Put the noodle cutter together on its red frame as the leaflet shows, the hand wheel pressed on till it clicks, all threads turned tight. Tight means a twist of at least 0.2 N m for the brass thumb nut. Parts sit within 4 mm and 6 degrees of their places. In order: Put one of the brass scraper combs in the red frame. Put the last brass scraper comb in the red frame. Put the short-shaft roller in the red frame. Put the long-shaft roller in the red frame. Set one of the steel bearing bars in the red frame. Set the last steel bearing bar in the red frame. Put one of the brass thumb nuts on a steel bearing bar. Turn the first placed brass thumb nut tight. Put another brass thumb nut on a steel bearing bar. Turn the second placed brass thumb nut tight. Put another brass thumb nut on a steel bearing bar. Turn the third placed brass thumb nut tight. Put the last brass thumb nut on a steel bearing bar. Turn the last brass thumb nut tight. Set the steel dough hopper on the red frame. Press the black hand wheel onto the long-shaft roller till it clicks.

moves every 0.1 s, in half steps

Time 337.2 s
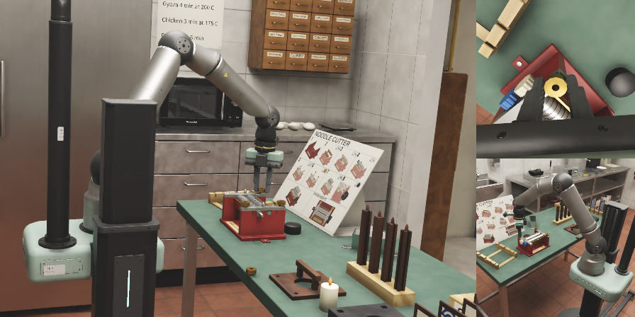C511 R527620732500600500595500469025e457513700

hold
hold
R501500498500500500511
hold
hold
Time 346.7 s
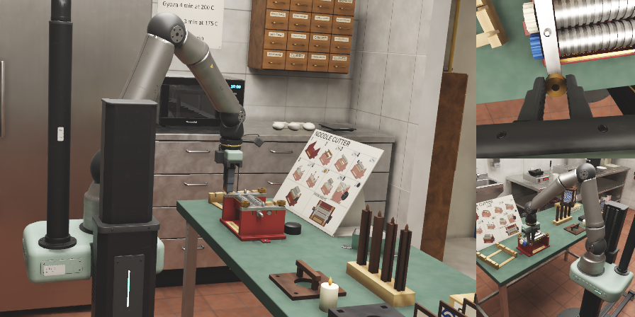C511 R501619723500600500527500404023e453502671

hold
R500500500
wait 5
R498500499500548500500
R500500500500596500500
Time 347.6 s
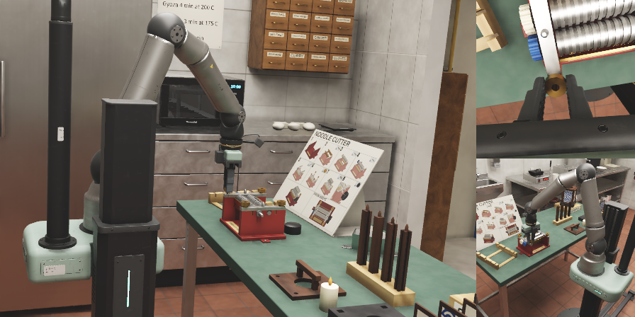C511 R501619723500600500512500401023e453502672

R500500500500610500500
R500500500500612500500
R500500500500612500500
R500500500500614500500
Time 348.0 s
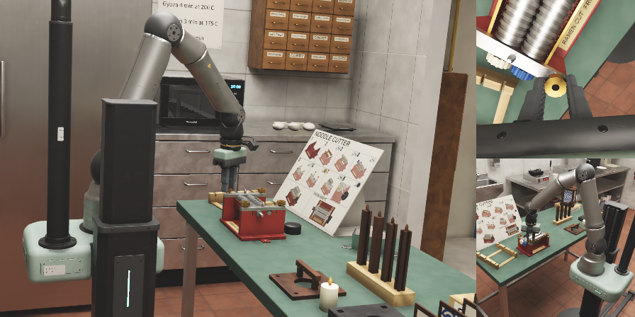C511 R501619723500600500433500426023e451502674

R500500500500614500500
R500500500500612500500
R500500500500612500500
R500500500500612500500
